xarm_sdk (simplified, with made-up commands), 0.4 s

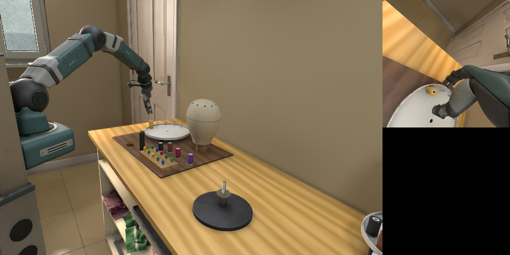R 723 15 938, -13 -42 -90, 73 57 -37, 57, tips 15 11 124, 24 83 125, 6 83 125. Camera -417 -800 1308, 85 42 -32, 45 -89 3
arm.set_servo_cartesian([723.1, 14.8, 937.8, -157.5, 13.1, 133.5])
arm.set_gripper_position(501)
arm.move_thumb(15.5, 11.2, 124.5)
arm.move_index(23.9, 82.6, 125.3)
arm.move_middle(6.4, 82.8, 125.1)

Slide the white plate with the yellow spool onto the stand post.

arm.set_servo_cartesian([722.7, 16.0, 930.8, -150.1, 11.3, 149.7])
arm.set_gripper_position(505)
arm.move_thumb(15.5, 11.0, 124.5)
arm.move_index(23.8, 82.7, 125.7)
arm.move_middle(6.4, 83.7, 125.3)
